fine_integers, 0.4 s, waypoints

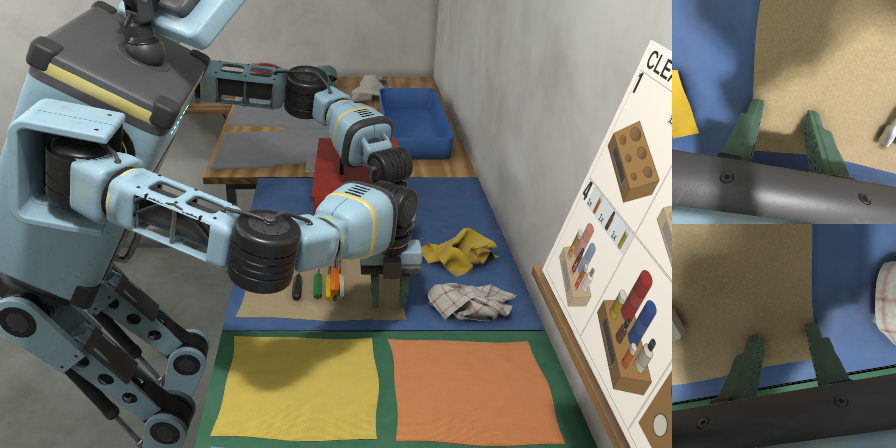R 571 -160 22, 1 -1 -100, 100 2 1, 41. L 575 19 14, -1 -1 -100, -100 0 1, 39. Base. Camera 473 -1208 769, 0 87 -48, 100 0 0
57065,-16005,2151,21931,22313,27,4058,57525,1874,1449,22128,-22175,-10,3855,0,0,0

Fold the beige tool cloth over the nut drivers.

57088,-16006,2119,21933,22313,27,4058,55122,1195,7102,22082,-22238,23,3203,13,6,0
